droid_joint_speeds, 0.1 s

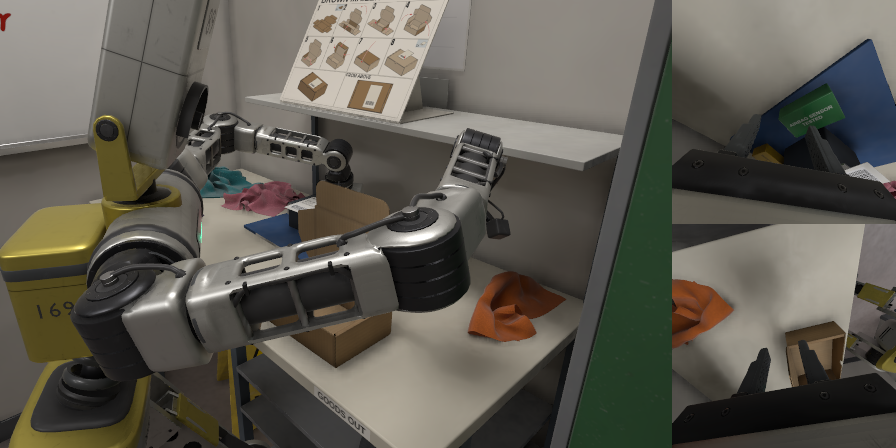R joints 105 17 -92 72 116 -92 -63, 478 -27 178, -15 20 -97, -87 -49 3, 40. L joints 117 72 -123 102 80 -82 92, 442 437 69, 13 25 -96, -88 47 0, 63. Torso joints 316. Base. Camera 155 -671 550, 22 90 -39, 97 -24 0

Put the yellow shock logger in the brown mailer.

[-0.01, -0.01, 0.00, -0.04, 0.00, -0.01, -0.03, 0.64, -0.26, -0.48, 0.07, -0.85, 0.23, 0.01, 0.46, 0.43, 0.000, 0.000, 0.000, 0.00]
